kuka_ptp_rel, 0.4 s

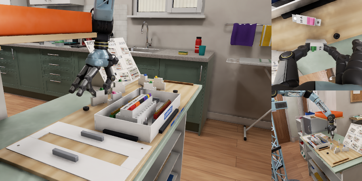R joints 7 89 -38 79 -99 -42 56, 677 -362 77, 7 5 -100, 74 66 9, 38, tips 0 -32 175, 30 115 164, 0 30 177, -30 113 166. Torso joints 960. Camera 584 564 352, -7 -96 -29, -100 7 2

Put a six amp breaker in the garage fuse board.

PTP_REL {A1 -0.14, A2 -0.43, A3 -0.03, A4 0.58, A5 0.03, A6 -0.03, A7 -0.24}
GRIP(23.5)
SET_thumb({thumb_x 0.0, thumb_y -5.8, thumb_z 2.9})
SET_index({index_x 0.0, index_y -8.6, index_z 4.6})
SET_middle({middle_x 0.0, middle_y 7.9, middle_z 6.0})
SET_ring({ring_x 0.0, ring_y -7.8, ring_z 4.7})
